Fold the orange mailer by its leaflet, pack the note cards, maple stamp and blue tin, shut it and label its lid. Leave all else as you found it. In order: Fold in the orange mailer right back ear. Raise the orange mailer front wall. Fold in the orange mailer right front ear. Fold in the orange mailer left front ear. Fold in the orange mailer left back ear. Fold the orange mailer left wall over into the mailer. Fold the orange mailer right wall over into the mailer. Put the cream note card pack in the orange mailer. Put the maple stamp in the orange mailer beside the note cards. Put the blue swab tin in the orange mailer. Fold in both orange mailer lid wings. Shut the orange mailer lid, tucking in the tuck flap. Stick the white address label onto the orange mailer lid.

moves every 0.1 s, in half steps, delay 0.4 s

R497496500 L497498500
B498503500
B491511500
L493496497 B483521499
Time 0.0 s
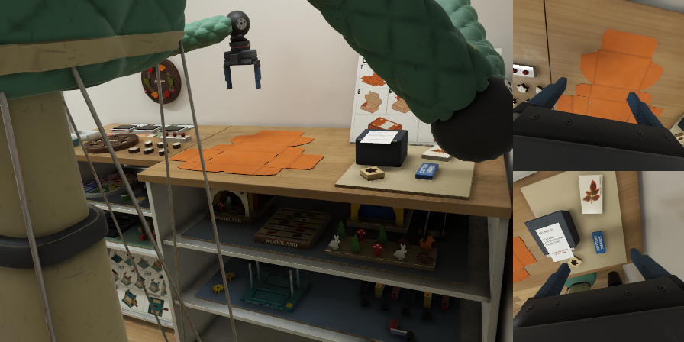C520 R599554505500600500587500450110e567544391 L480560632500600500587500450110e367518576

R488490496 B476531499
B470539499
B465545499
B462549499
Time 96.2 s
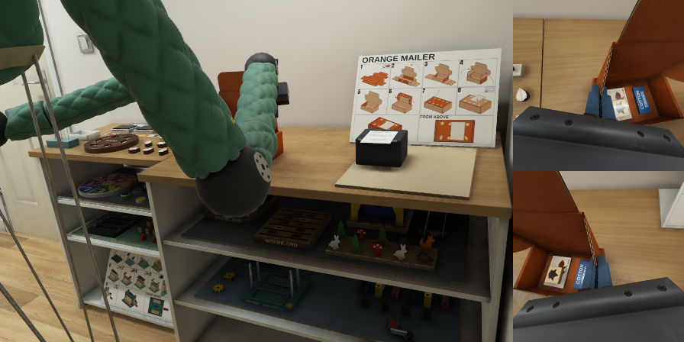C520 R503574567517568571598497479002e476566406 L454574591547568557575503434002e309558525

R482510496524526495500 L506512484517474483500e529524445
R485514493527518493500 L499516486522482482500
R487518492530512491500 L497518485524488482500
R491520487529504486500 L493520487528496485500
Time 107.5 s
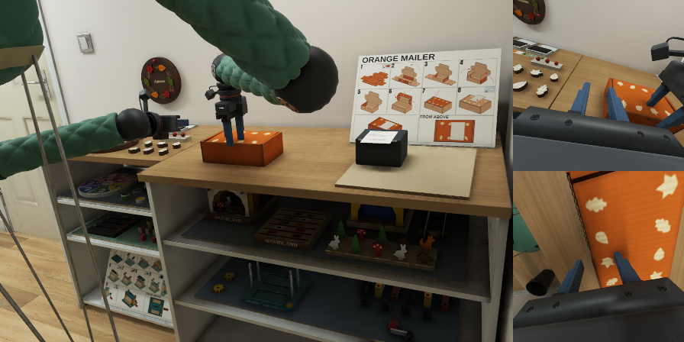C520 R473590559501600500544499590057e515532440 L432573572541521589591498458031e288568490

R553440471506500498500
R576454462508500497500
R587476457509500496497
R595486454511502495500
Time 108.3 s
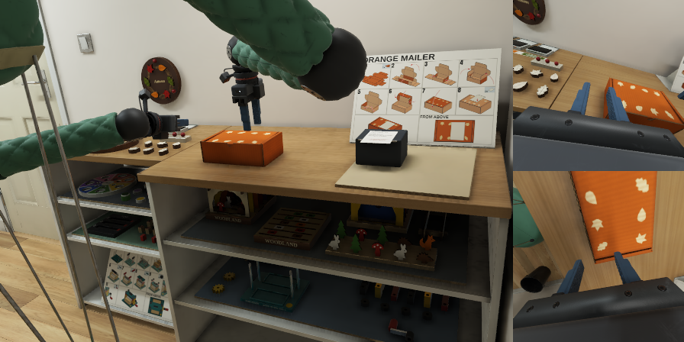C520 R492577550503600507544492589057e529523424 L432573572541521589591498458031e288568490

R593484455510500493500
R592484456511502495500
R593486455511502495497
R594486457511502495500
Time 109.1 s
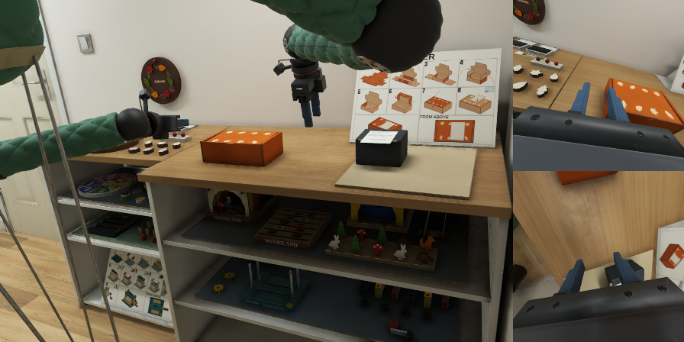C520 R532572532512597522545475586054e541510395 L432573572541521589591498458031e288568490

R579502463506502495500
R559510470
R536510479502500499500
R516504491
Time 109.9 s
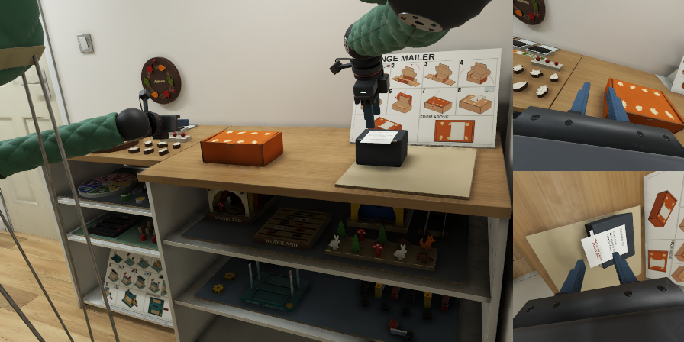C520 R567573516518593533544463582051e546498374 L432573572541521589591498458031e287568490

hold
hold
R496494501
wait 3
R496512501
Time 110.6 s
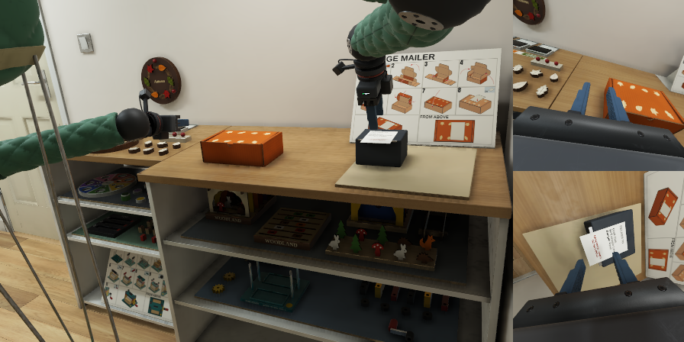C520 R567573516518593533544462582051e546498374 L432573572541521589591498458031e288568490

R496528505500498500500
R497546507e492522523
R500556507
R502548506
R501530509
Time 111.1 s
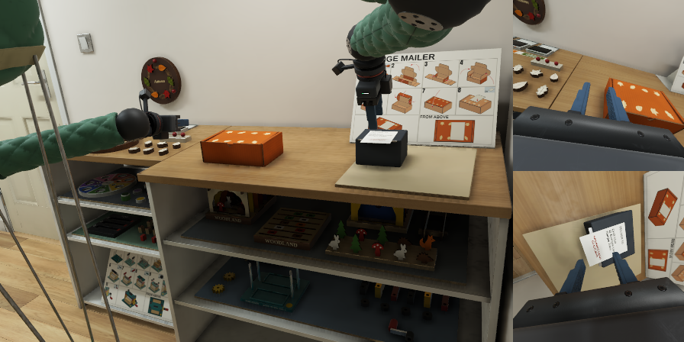C520 R567575516518593533544463582051e545499375 L432573572541521589591498458031e287568490

R503512510
R503498510
R503488508
R502484506
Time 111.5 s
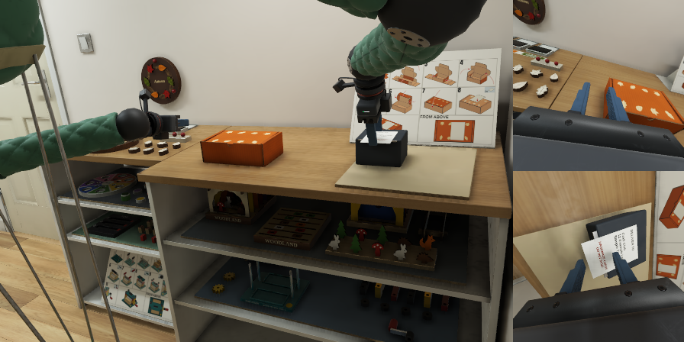C520 R568586518518593533543463582051e543504379 L432573572541521589591498458031e288568490

R501480509
R503480510502500499489
R503482510
R501486504500500500471
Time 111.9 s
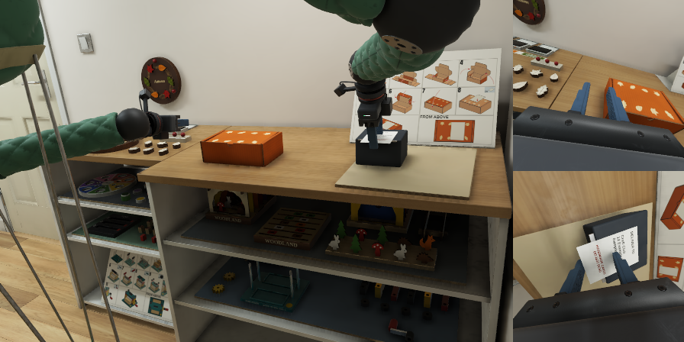C520 R569586520518593533543463582051e543504380 L432573572541521589591498458031e288568490

R500492503
R495492494502500499485
R491494487
R491496484500500500495
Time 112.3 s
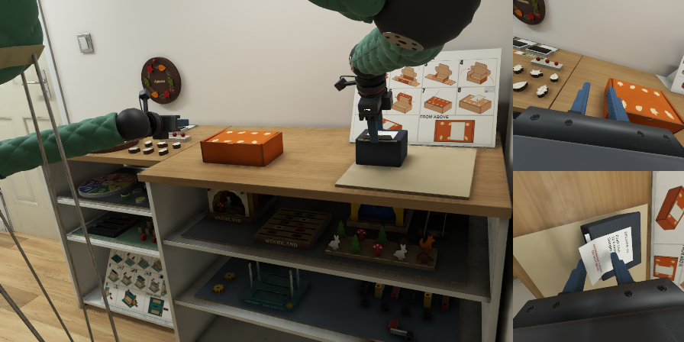C520 R569583521517593533543463582041e544503381 L432573572541521589591498458031e288568490

R491498487
hold
R496496498
hold
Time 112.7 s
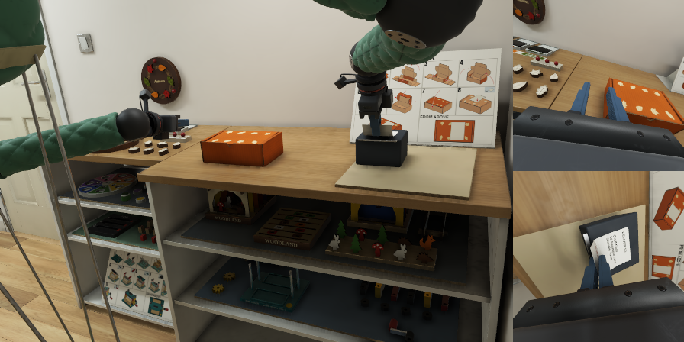C520 R569582521518593533543462582000e544502379 L432573572541521589591498458031e287568490

hold
hold
R502482506
R506468515
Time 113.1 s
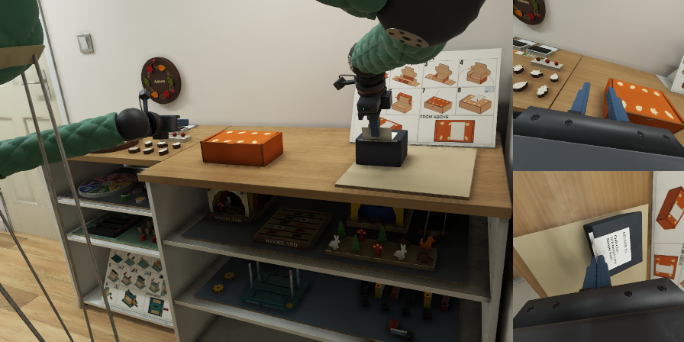C520 R568582519517593533543463582000e544502379 L432573572541521589591498458031e288568490

R512456523
R512460526
R512458526502500499500
R509458523
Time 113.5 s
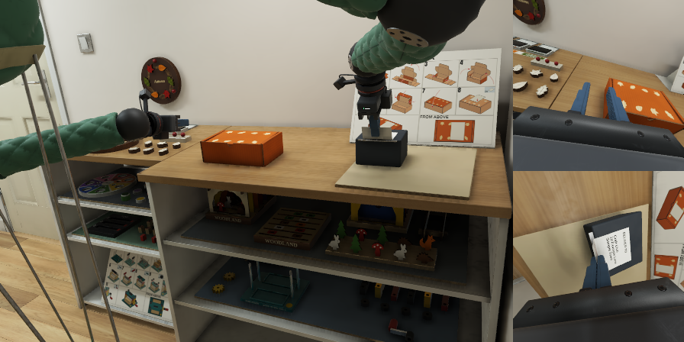C520 R568581519517593532543464582000e544502380 L432573572541521589591498458031e288568490

R508456521
R508454521
R507456517
R507456517
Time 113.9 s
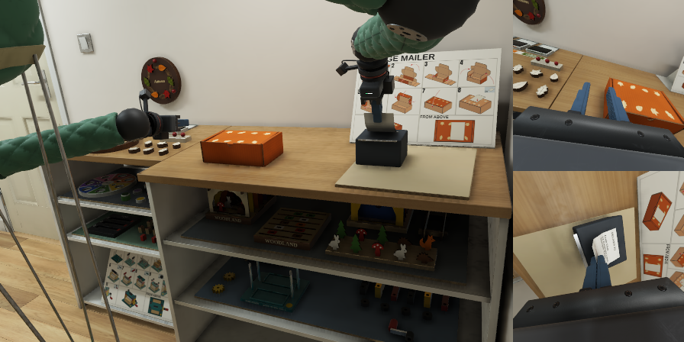C520 R571573525517593533543463582000e545501383 L432574572541521589591498458031e288568490

R504458512
R500464507
R500478503
R497490500
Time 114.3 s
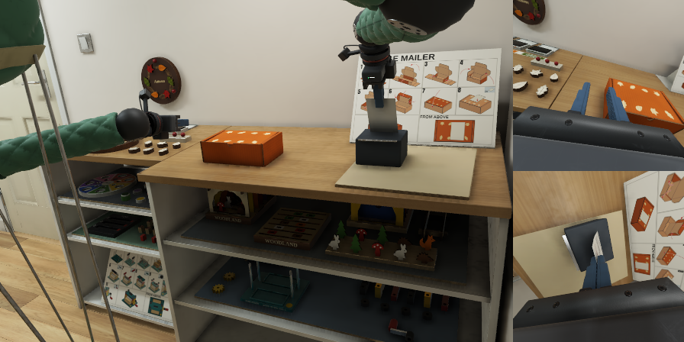C520 R574563530517593533543462582000e547498387 L432573572541521589591498458031e287568490

hold
hold
R481496508
R460496519
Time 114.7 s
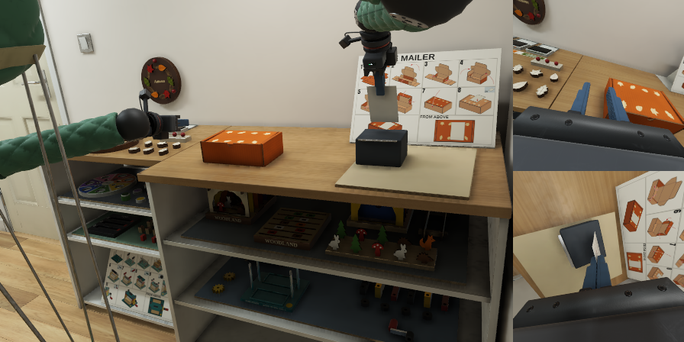C520 R575558531517593533543462582000e547497388 L432573572541521589591498458031e287568490

R435496532
R419496541
R408498547
R403498547
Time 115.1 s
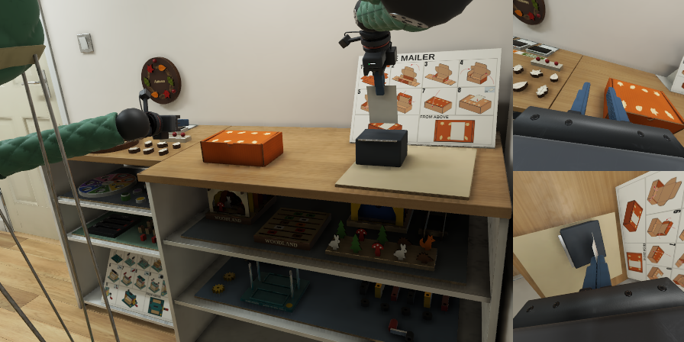C520 R574558532517593533543462582000e547498389 L432573572541521589591498458031e287568490

R400496550500498500500
R403496550
R402496549
R403496547
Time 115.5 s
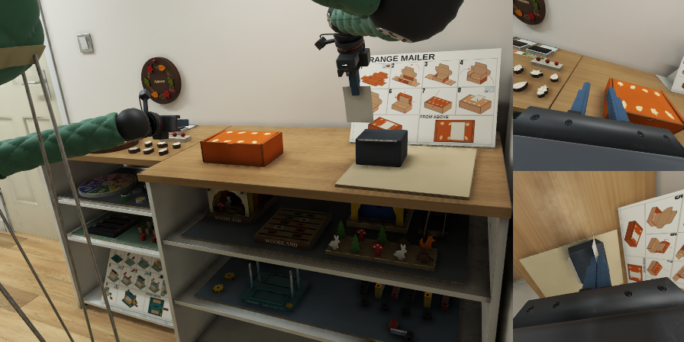C520 R555558542518593533543463582000e544504398 L432573572541521589591498458031e287568490

R404498547
R402498549
R405496549500498500500
R405496549
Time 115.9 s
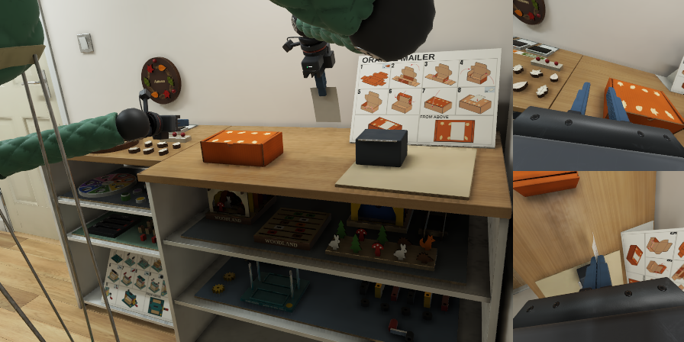C520 R537558552517593533543463582000e541509408 L432573572541521589591498458031e288568490

R403498547e465520575
R400498550
R402496549
R405500546
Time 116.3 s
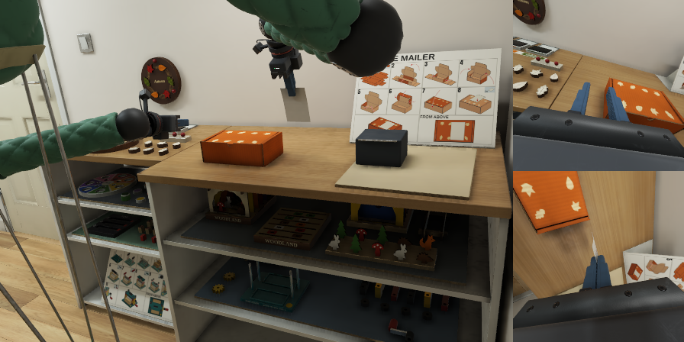C520 R516558563517593533542463583000e535516421 L432573572541521589591498458031e288568490

R426516534
R447534519
R469538498
R483532483
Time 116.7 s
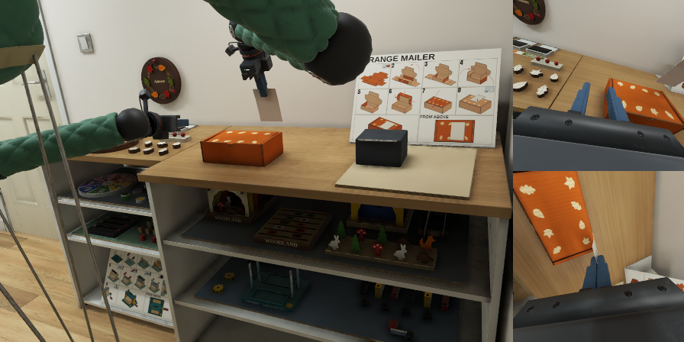C520 R496558573517593533542463583000e527520436 L432573572541521589591498458031e288568490

R488528474
R486526471
R485530469
R486532473
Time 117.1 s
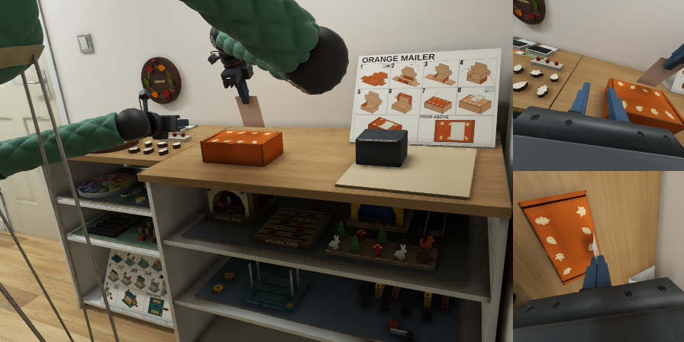C520 R483566578517593533542463583000e520525442 L432573572541521589591498458031e288568490

R488534477
R489534481
R490532483
R492526486500498500532
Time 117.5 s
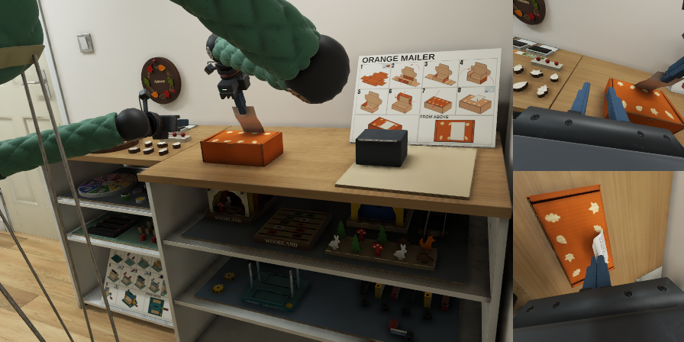C520 R480572572517593533542463583000e519529436 L432573572541521589591498458031e288568490

R494514492
R498502497
hold
L499498498
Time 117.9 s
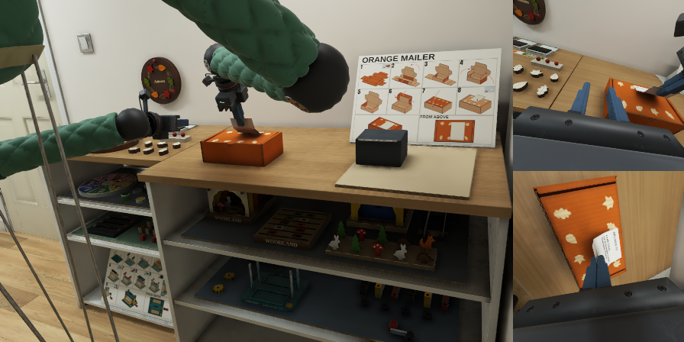C520 R479579568517593533542463583000e518531434 L432573572541521589591498458031e288568490

hold
R499498498498500501508
R500504500487500507500
R498510501474500512500
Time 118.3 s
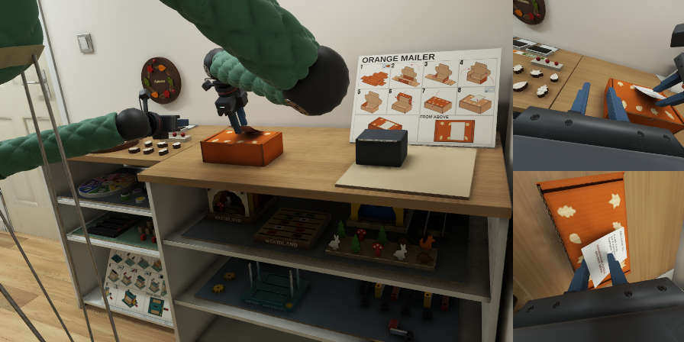C520 R478582567517593534541463583032e518531433 L432573572541521589591498458031e288568490

R497512500467500516500
R495516494466500517500
R494512492469500515500
R494510492471500514500
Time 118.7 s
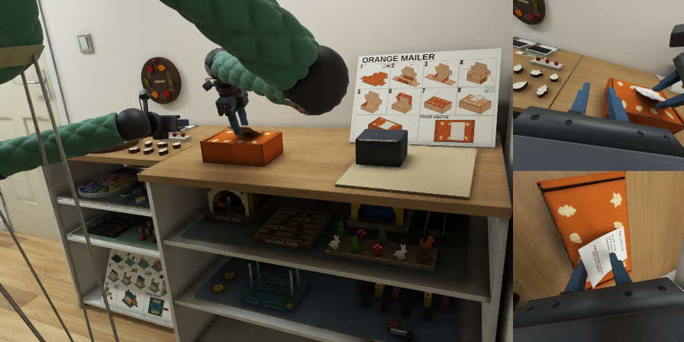C520 R478583567513595527542469585040e517531437 L432573572541521589591498458031e288568490

R495512494471500514500
R496510495473500514512
R498504497484502509500
hold
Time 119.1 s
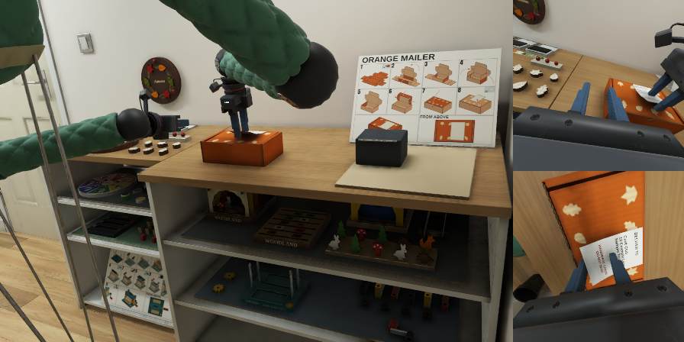C520 R478586567503600506544493589040e515530443 L432574572541521589591498458031e288568490

hold
R499500496500500500512
R496498491
R495500486
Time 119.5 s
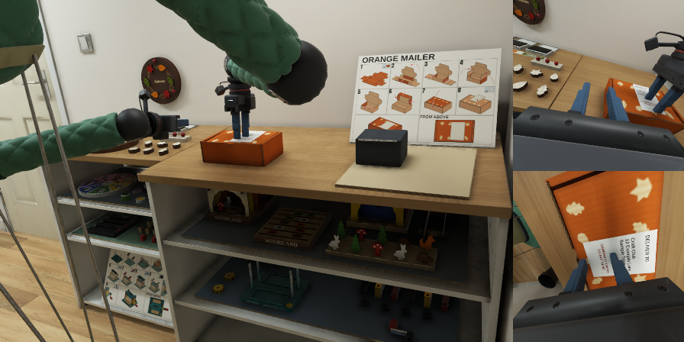C520 R477588566493599488545514588052e512529450 L432573572541521589591498458031e288568490

R494500485
R494498485
R495498489
hold
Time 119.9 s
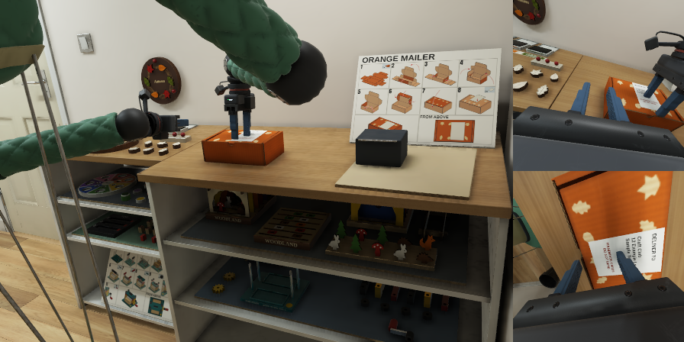C520 R477588566493599488545514588064e512529449 L432573572541521589591498458031e288568490

hold
R499484498
R498470501500500500481
R507476513505500496500
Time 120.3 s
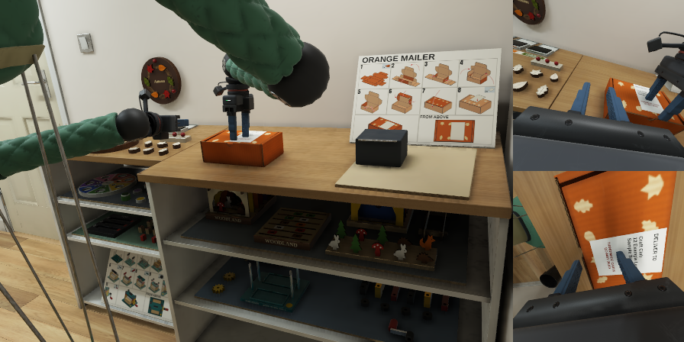C520 R476588563493599488545514588064e512530447 L432573572541521589591498458031e288568490

R513492525511500495460
R520500535514500492474
R524502540517500490486
R519508533514500492500
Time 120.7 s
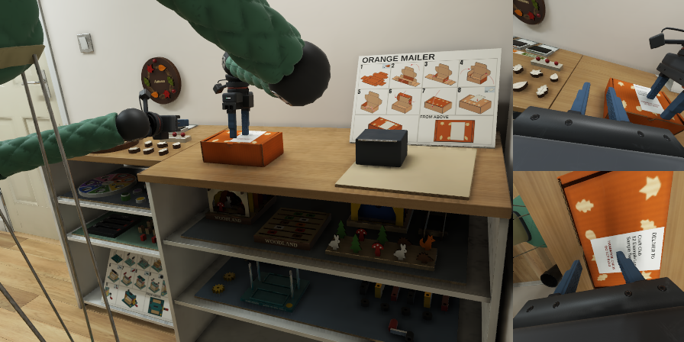C520 R476585564494599489545513589049e513529448 L432573572541521589591498458031e288568490

R512516521511500495500
R504520509
R500522500
R499514498
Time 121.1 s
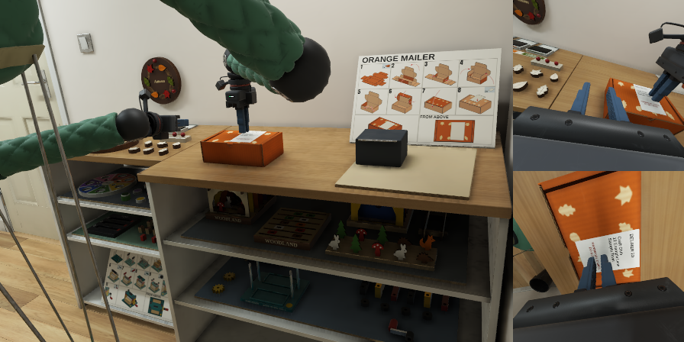C520 R481586571500600499545501589010e513528450 L432573572541521589591498458031e288568490

hold
R499494498
R499482498500500500537
R500480497
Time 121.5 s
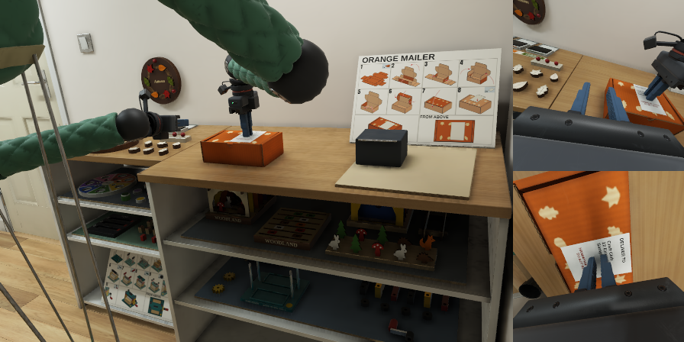C520 R482590574501600503545497589010e512529450 L432573572541521589591498458031e288568490

hold
hold
hold
hold
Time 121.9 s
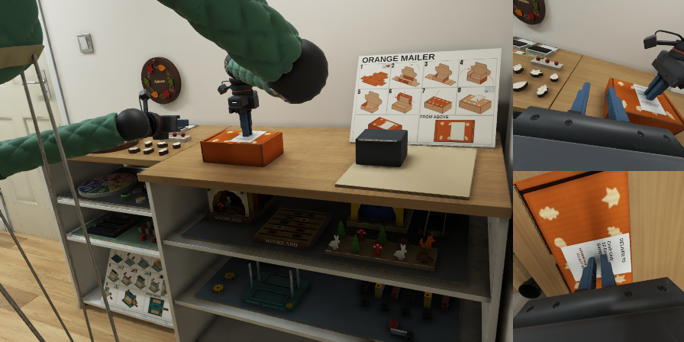C520 R482588574501600503545497589010e513528449 L432574572541521589591498458031e288568490

R497500500
R497510500
R499520498
R499516498
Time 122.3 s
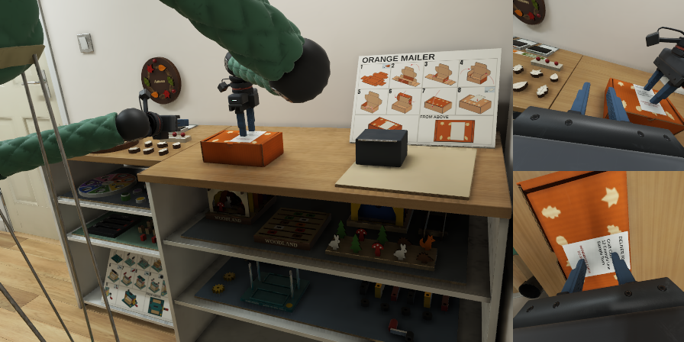C520 R482587573501600503545497589047e513528449 L432573572541521589591498458031e288568490

hold
R498494497
R498482497498500501539
R500480497
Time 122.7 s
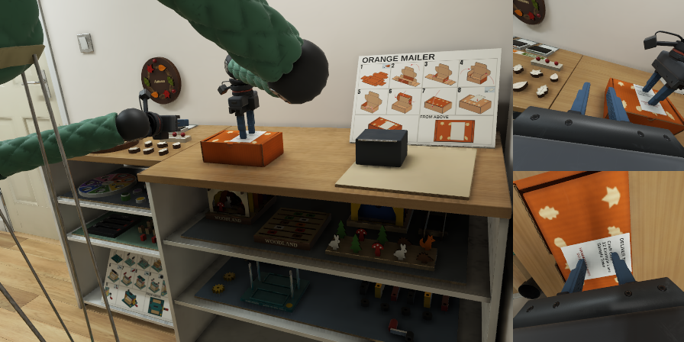C520 R482590574501600503545497589047e512529449 L432573572541521589591498458031e288568490

hold
hold
hold
hold
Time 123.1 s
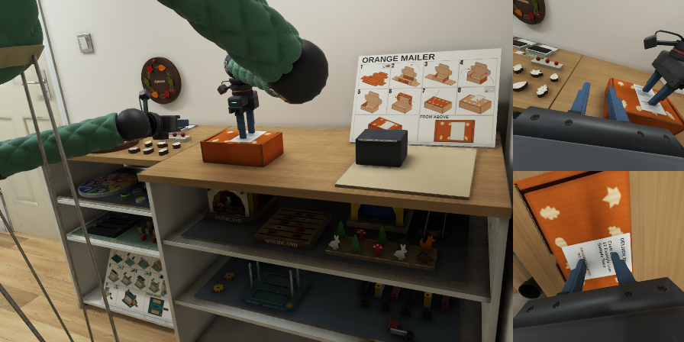C520 R482588574501600502545498589047e513528450 L432574572541521589591498458031e288568490

R498500501
R498510501
R499520498
R498516497
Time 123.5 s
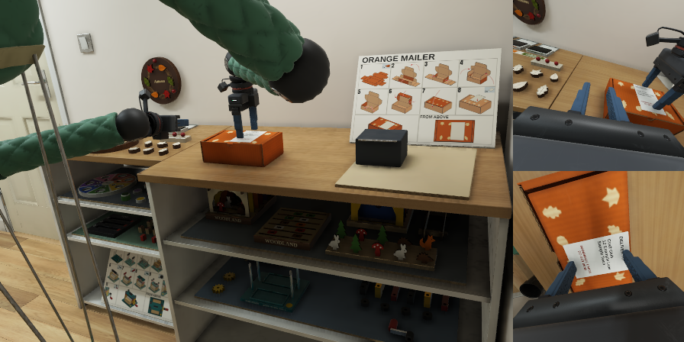C520 R482587573501600502545497589086e513528449 L432573572541521589591498458031e288568490

R499508496
hold
hold
R500490497 L489484495500500500515e492496513
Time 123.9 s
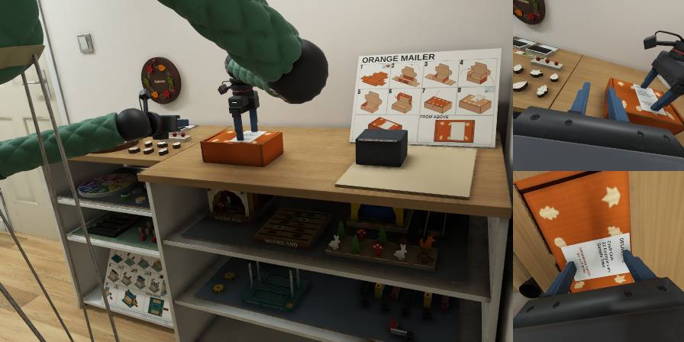C520 R482589574501600503545497589085e512529449 L432573572541521589591498458031e288568490

R501470494 L476468490500500500540e479492512
R506440488 L463452487500500500537e467490509
R515420479 L457444484502500499527e463488507
R530420463 L462452485
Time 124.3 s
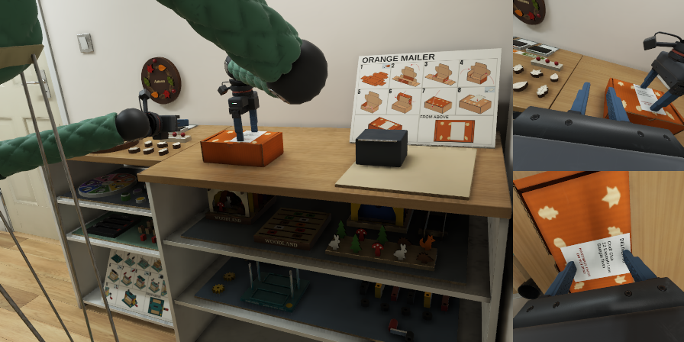C520 R482589574501600503545497589086e512529450 L432573572541521589591498458031e287568490

R544428448 L475468489
R549440445 L488484494
R544452451
R533466464 L500498500
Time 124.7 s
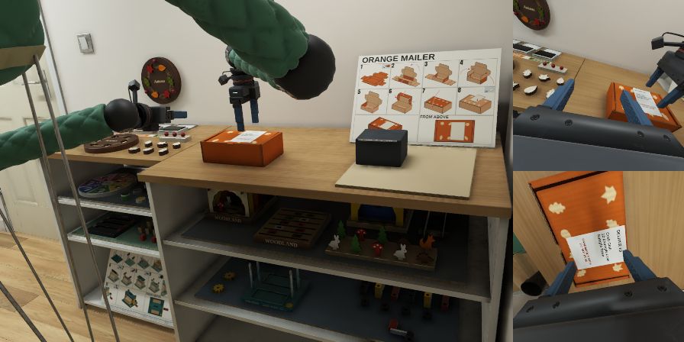C520 R484579572501600503545497589086e516526448 L426565570541521589591498458086e280566491

R521476478
R509486489
hold
hold
